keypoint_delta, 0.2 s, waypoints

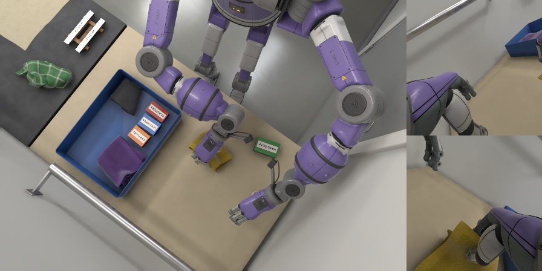R 17 1220 111, -3 100 -4, -68 -5 -73, 19, tips 15 29 124, 21 63 126, 4 63 125, -13 63 121. L 128 1175 -61, -21 97 -14, 80 26 54, 66, tips 15 -6 124, 21 -87 125, 4 -87 125, -13 -87 122. Base. Camera 1302, 0 99 15, 100 0 0

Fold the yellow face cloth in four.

R500500500497500497503500503t500502500i500497499m500500500r500496500 L500500500504502503496499498t500501500i500500500r500500500 B500500500
